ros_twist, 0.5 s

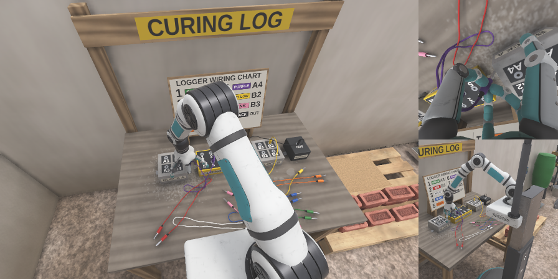R 576 179 119, 1 -10 -99, 100 8 0, 9, tips 0 -13 131, 89 -29 145, 6 9 129, -7 11 132, -89 -29 145. Base. Camera 19 175 976, 63 -12 -76, -18 -98 0

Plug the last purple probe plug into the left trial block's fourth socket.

twist: {linear: {x: 0.055, y: 0.068, z: 0.022}, angular: {x: -0.17, y: -0.02, z: -0.03}}
gripper: {position: 0.000}
thumb: {thumb_x: 0.000, thumb_y: -0.004, thumb_z: 0.004}
index: {index_x: 0.000, index_y: 0.000, index_z: 0.000}
middle: {middle_x: 0.002, middle_y: 0.002, middle_z: 0.004}
ring: {ring_x: -0.001, ring_y: 0.001, ring_z: 0.002}
little: {little_x: 0.000, little_y: 0.000, little_z: 0.000}
cmd_vel: {linear: {x: 0.000, y: 0.000}, angular: {z: 0.000}}
